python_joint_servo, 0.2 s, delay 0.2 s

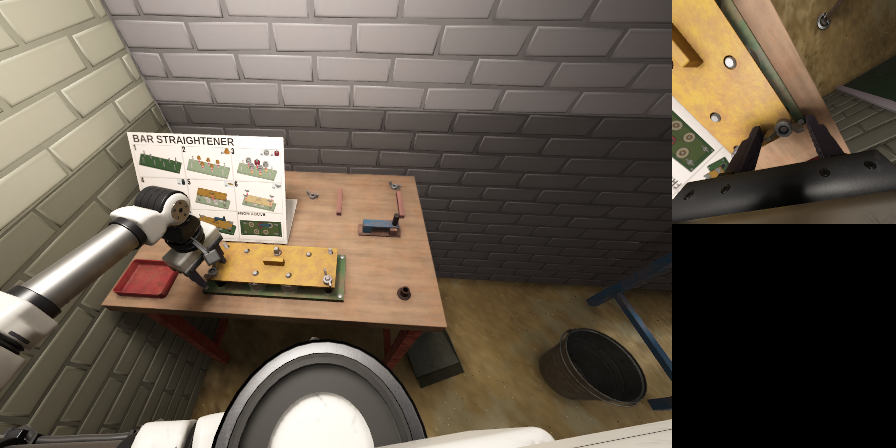R joints -93 97 97 116 86 81 98, 600 252 83, 0 0 -100, -86 51 0, 60. Torso joints 640. Base. Camera 247 -10 628, 64 -9 -76, -13 -99 0
arm.servo_j([-1.616, 1.698, 1.687, 2.028, 1.502, 1.410, 1.704])
arm.gripper.move(0.060)
torso.move(0.640)
base.move(0.000, 0.000, 0.000)

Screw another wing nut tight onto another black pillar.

arm.servo_j([-1.613, 1.718, 1.702, 2.027, 1.491, 1.386, 0.806])
